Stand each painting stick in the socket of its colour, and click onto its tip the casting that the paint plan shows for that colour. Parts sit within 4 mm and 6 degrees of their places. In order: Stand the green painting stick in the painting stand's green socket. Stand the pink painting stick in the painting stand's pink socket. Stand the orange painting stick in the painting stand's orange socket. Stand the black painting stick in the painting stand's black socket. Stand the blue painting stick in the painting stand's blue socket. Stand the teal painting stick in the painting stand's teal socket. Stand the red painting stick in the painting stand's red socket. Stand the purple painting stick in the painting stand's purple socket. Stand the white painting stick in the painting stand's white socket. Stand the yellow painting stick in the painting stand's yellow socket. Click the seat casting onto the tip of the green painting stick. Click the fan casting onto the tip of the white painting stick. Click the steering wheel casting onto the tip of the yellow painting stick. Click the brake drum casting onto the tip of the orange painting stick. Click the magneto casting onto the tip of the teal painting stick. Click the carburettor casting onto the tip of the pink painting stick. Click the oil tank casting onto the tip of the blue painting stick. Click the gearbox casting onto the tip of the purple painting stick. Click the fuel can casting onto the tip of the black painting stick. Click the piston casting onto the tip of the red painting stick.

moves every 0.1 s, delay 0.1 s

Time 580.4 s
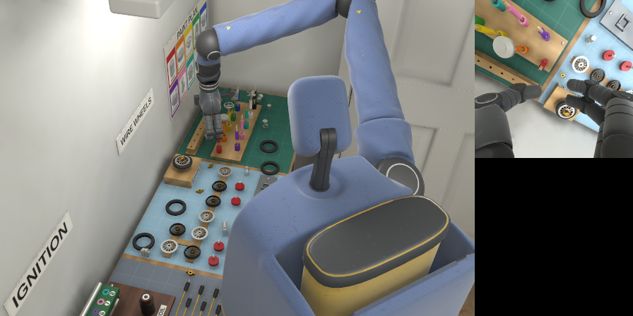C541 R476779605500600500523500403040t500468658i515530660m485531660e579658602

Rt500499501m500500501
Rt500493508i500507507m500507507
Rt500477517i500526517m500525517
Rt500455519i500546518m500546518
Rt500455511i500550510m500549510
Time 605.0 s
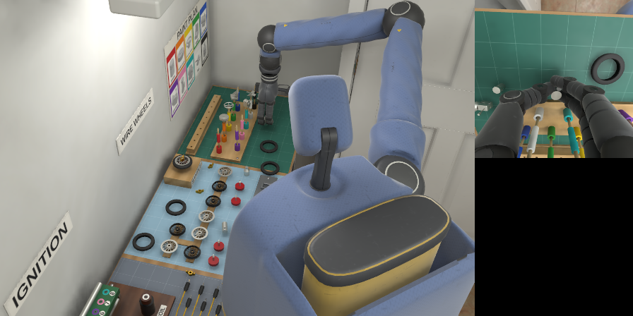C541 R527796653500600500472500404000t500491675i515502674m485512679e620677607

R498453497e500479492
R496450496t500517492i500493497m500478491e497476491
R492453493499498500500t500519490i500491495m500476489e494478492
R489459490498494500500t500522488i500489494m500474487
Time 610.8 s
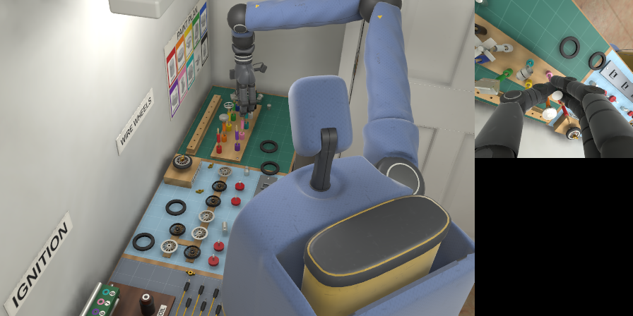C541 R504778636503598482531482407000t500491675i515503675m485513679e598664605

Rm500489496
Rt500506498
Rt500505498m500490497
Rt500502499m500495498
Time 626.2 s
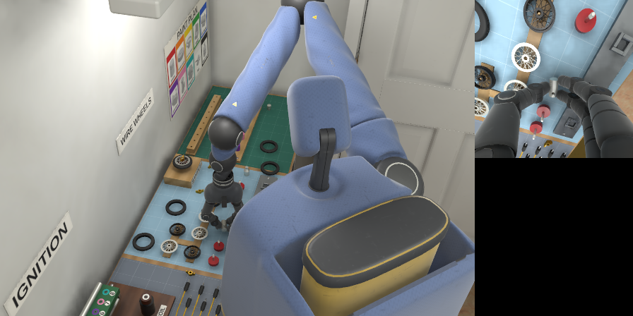C541 R488801524500600500600500507011t500483676i515516678m485515678e547653593

R502474535500504500500t500519492e547487507
R503480546500505499500e549494509
R503483551500506499500e548498509
R503484553500506499500e544498506
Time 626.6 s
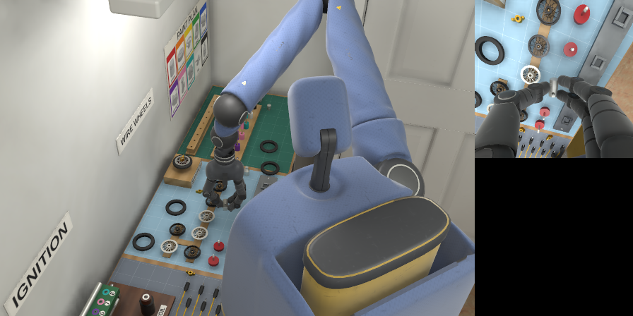C541 R489791540501600500600499500011t500483676i515516678m485515678e567650596

R503484552500506499500e539498504
R503484552501506499500e534499503
R503483552501507499500e531498501
R504484553501507499500t500518492m500485494e527499501
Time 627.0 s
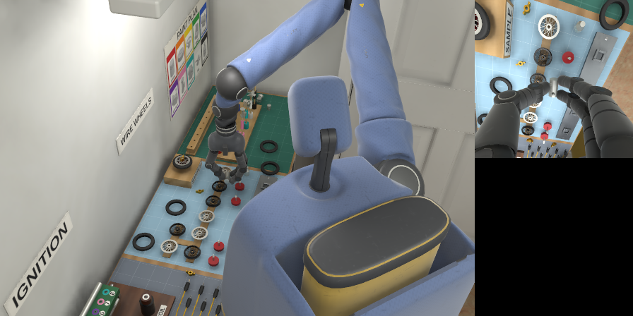C541 R491784564502600499600498491011t500483676i515516678m485515678e583648597

R503484552501506499500e524499501
R503484552501506499500e518499500
R503483552501506499500e515499499
R503483552501506499500e511499499
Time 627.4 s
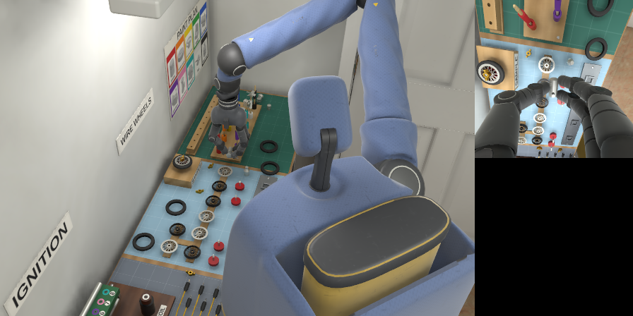C541 R493777590503600498598497480011t500482676i515516678m485515678e591648597

R503484553502506499500e507499499
R504484553502506499500e504499500
R503483552501507499500e501499500
R503483552501507499500e497500500
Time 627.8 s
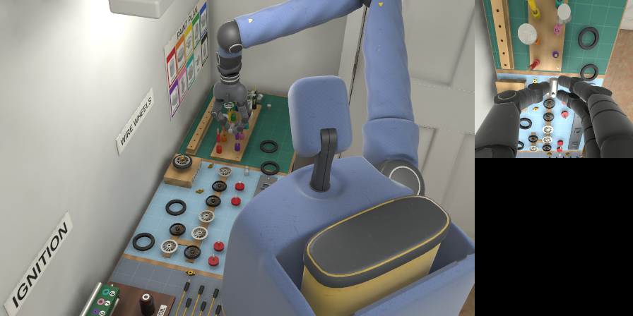C541 R494770614503600498596496471011t500482676i515516678m485515678e594647596

R503484552501506499500e493500500
R503483553501506499500e490500500
R503483553501506499500e486501501
R503484552501506499500e483502502
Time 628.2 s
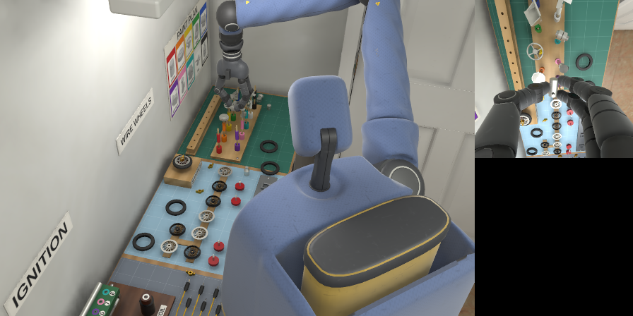C541 R496764634504600497593495463011t500482676i515516678m485515678e590647596

R503484552502506499500e479503502
R503483552502506499500e475504502
R503486552501507499500e470508503
R502491553501507499500e465513505
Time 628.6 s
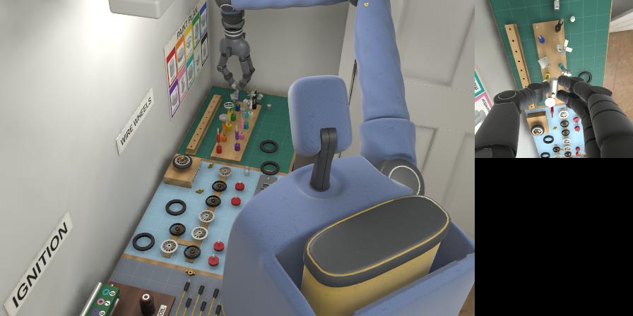C541 R497757661504600496588494453011t500482676i515516678m485515678e580648597

R502504547501506499500e466520509
R502520536501504499500e474525512
R501531522502502499500
R500532510
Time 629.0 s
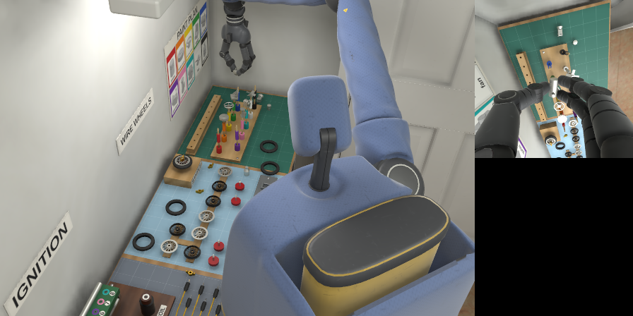C541 R499762677505600496585493448011t500482676i515516678m485515678e570656600

R500525501
R499516498
R498509498
R499506498
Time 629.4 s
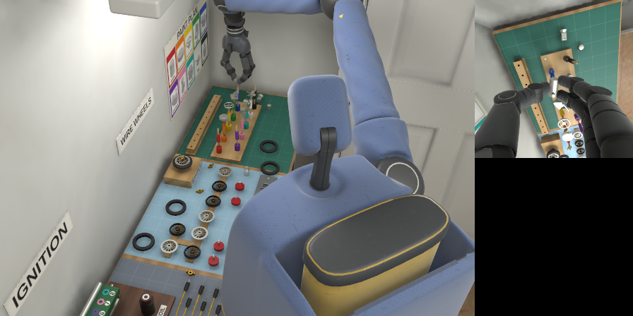C541 R499772678506600497585494448011t500482676i515516678m485515678e571661603

R500503498
hold
hold
hold
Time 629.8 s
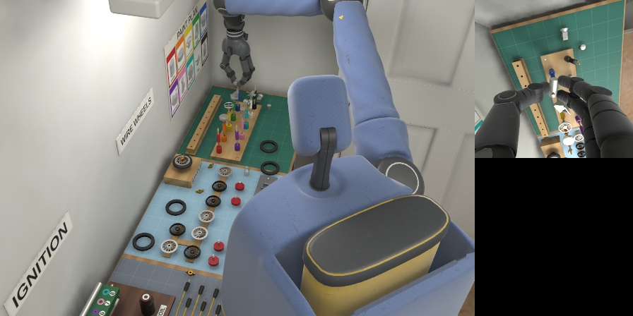C541 R499774678505600497585494448011t500482676i515516678m485515678e571661603

hold
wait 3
R501499497501500502500
R501500496502500504500
R501501497
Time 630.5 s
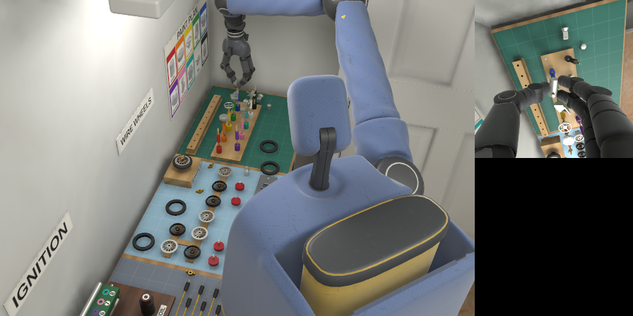C541 R499774678502600499585498448011t500482676i515516678m485515678e576661604

R500503497501500501500
R498504498
R499504498e499511505
Re499511505
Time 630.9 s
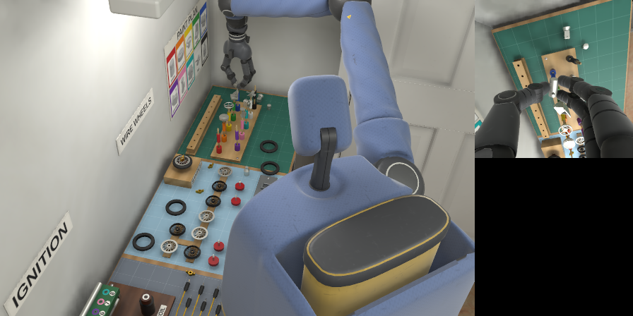C541 R499777677502600499585498448011t500482676i515516678m485515678e577663605

hold
hold
hold
R499499499
R498500500
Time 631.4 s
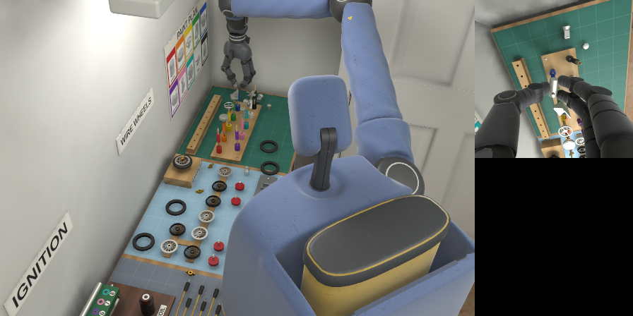C541 R499777678502600499585498448011t500482676i515516678m485515678e578664605

R499503500
R499506499
R500507498
R500510498
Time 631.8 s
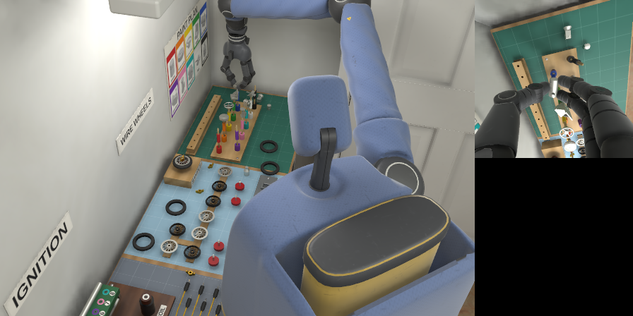C541 R498778678502600500585498448011t500483676i515516678m485515678e577665605

R500510499
R501508499t500519491i500485494m500484493
R501502499t500521491i500484494m500483493
R501495498t500522490i500483493m500482493
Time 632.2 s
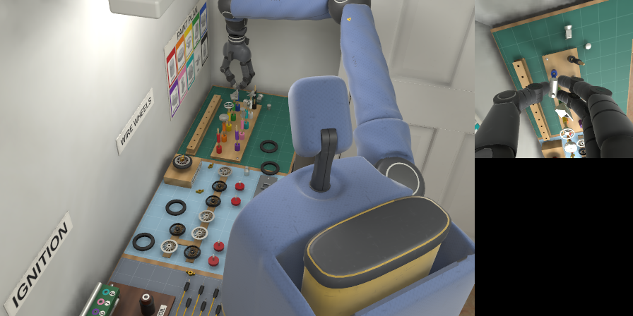C541 R498778678502600500585499448011t500482676i515515677m485515677e577665606

R500489498t500524489i500482493m500481492
R500485498
R499487497t500523489
hold
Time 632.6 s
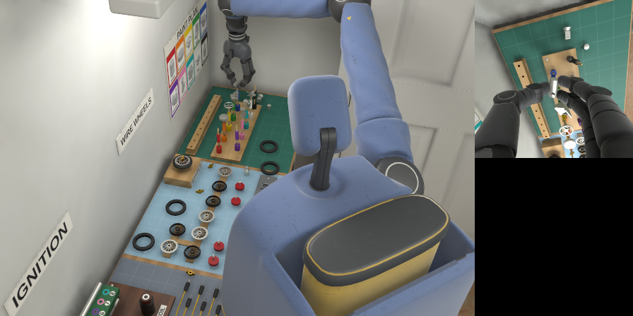C541 R499775678502600499585498448011t500483676i515516678m485515678e577663605

Rt500522490i500483493m500482493
hold
hold
hold
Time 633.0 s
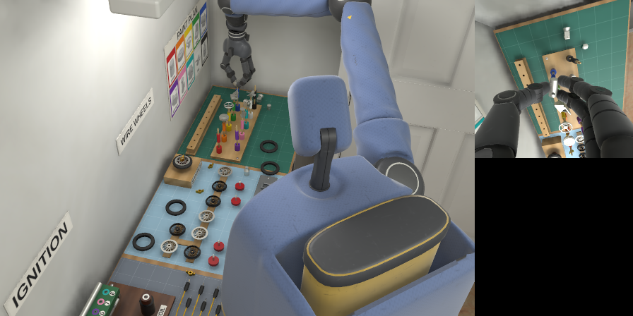C541 R498774678502600499585498448011t500483676i515516677m485515678e577663605

R501503499t500519492i500485494m500484494
R501508499t500516494i500488496m500487495
R501508499t500513495i500490496m500489496
R500504499t500512495m500490496
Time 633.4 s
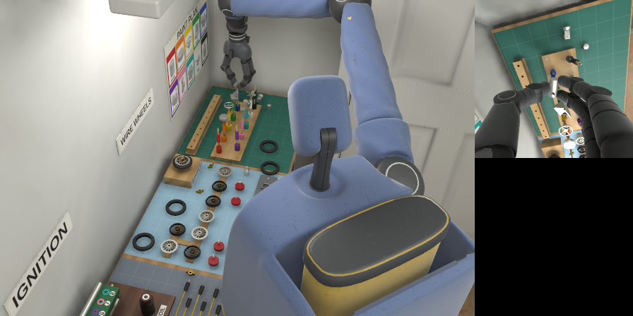C541 R499777678502600499585498448011t500482676i515516678m485515678e578664605

Rt500511496i500492497m500491497
Rt500510496m500492497
Ri500493497
Rt500509497i500493498
R500499498t500507498i500495498m500494498
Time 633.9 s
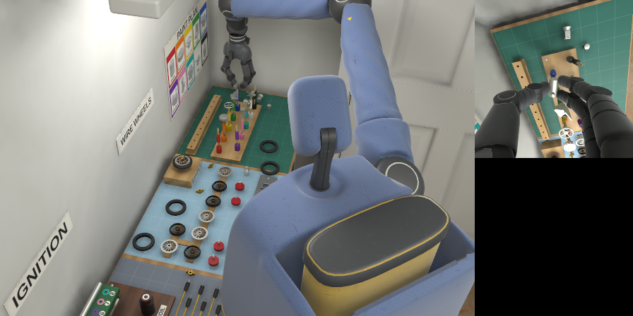C541 R499778678502600499585498448012t500482676i515516678m485516678e578665605

Rt500502499i500498499m500498499
Rt500499500i500501500m500501500
Rt500498500i500502500m500502500
Rt500497500i500503500m500503500
Rt500496500i500504500m500504500
Rt500493500i500507500m500508500
Rt500495500
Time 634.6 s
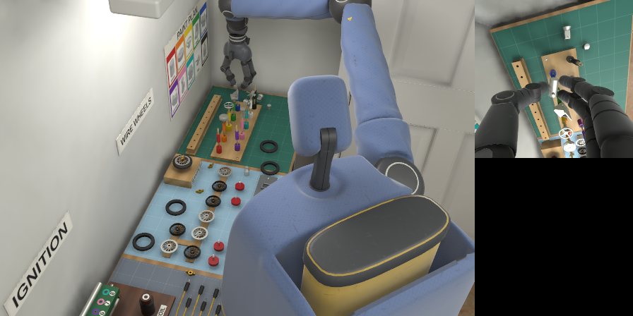C541 R499778678502600499585498448021t500477677i515520678m485520678e578665605

hold
Ri500502500
hold
hold
R499485499t500499500i500501500m500501500
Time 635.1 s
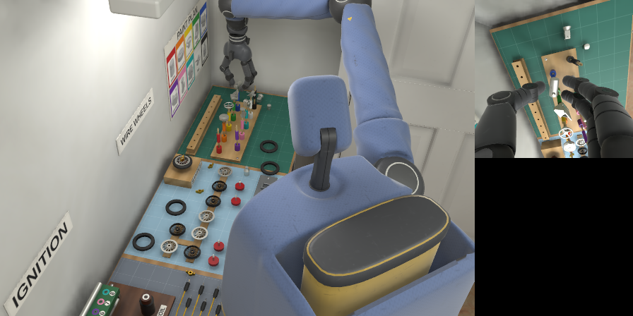C541 R499778678502600499585498448030t500473677i515525678m485526678e578665605

R500471499500501500500
R502467501500504500500
R505474503500509500500
R505486504500514500500
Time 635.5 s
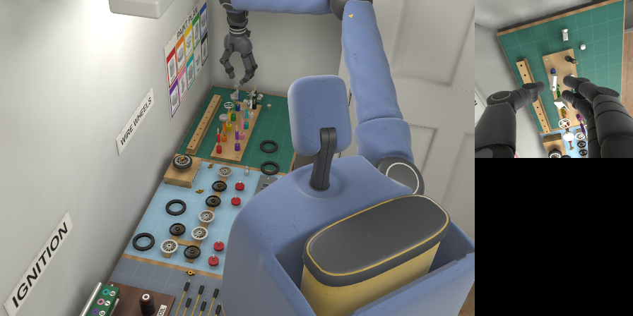C541 R500767679501600499583498444032t500472677i515526678m485526678e578660603

R504495503500517500500
R503499502500519500500e497507503
R503499501500519499500
R504498501501519499500
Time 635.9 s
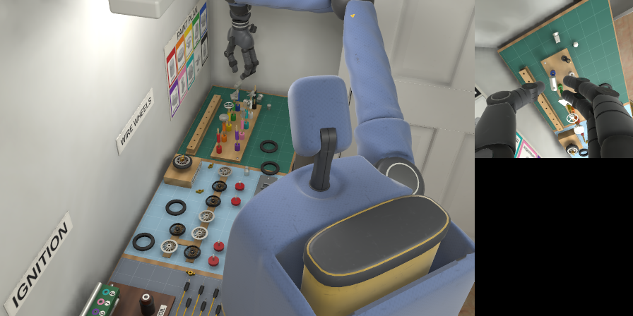C541 R502766681501600499563498422032t500472677i515526678m485526678e578661604

R504499502501519500500
R505501503500519500500
R505502503500519500500
R504501503501519500500
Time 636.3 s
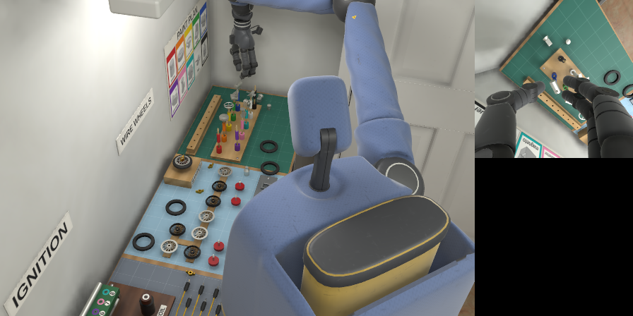C541 R504766682501600499541498409032t500472677i515526678m485526678e580665606

R504501503501519500500
R504502502500518500500e498507503
R505502503500518500500e496502501
R505501503500519500500e497502501
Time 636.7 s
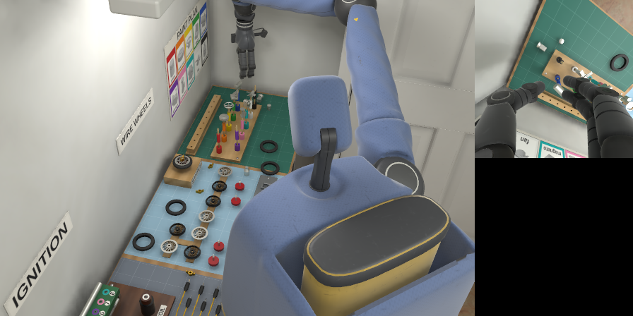C541 R506768684501600499514499401032t500472677i515526678m485526678e582666606

R505502503501519500500
R505502503501519500500
R505502503500519500500
R505502503500519500500
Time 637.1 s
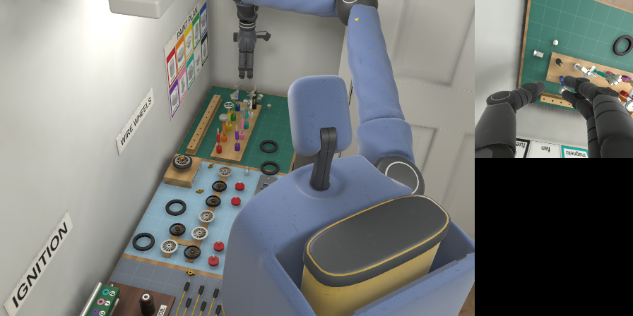C541 R508769686500600499485499401032t500472677i515526678m485526678e583668607

R504502503500519500500
R505502502501519500500e497502501
R505502503501519500500e496499499
R505500502500518500500
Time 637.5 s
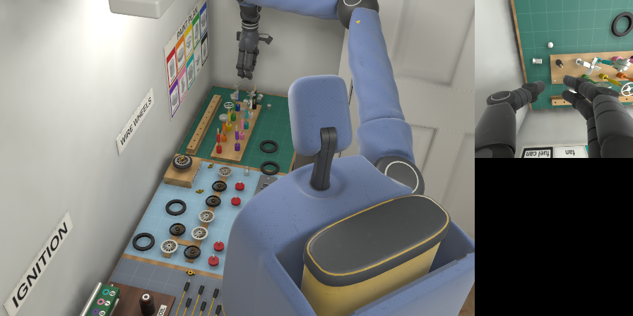C541 R510771688500600499457499410032t500472677i515526678m485526678e584669608

R505502503500518500500
R505503503501519500500
R505502503501519500500
R505501503500519500500
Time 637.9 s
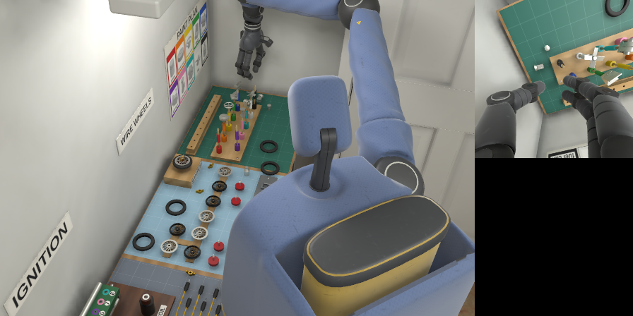C541 R512772690499600500434499425032t500472677i515526678m485526678e586672609

R505501503500519500500e494504502
R504502503500519500500e493499500
R504501502500519500500
R505501503500519500500
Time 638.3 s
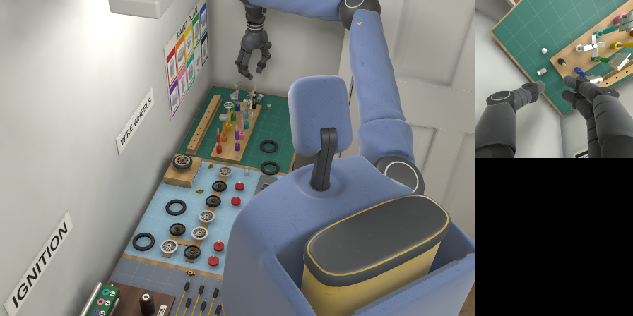C541 R514774692499600499415499447032t500472677i515526678m485526678e586672609

R506502503501518499500
R505503503501518499500
R504503502500519500500
R503502502500519500500e494503501
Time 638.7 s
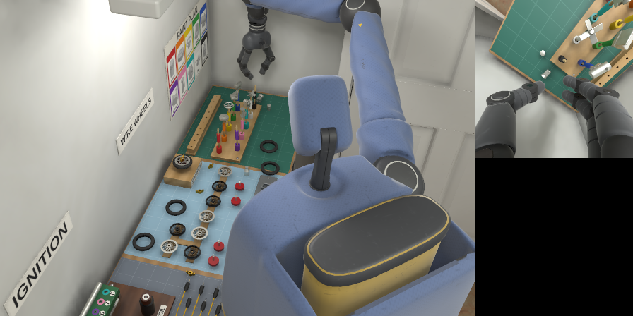C541 R517776694500600500404500473032t500472677i515526678m485526678e587676610

R504502503501519500500
R503502502501519500500e495505502
R504504502500519500500
R503504502500518500500
